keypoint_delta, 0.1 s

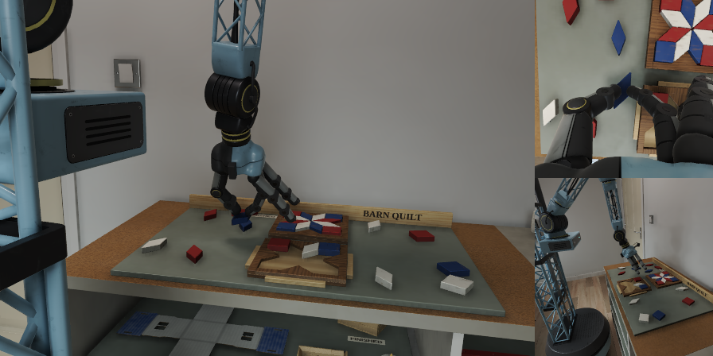R -49 289 1013, 6 92 38, 99 -1 -15, 8, tips 0 -17 176, 30 115 165, 0 15 179, -30 113 166. Camera 391, 1 21 98, 100 -2 0

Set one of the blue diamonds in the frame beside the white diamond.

R532499487492500496477500504t500504499i500503497m500494498r500500500
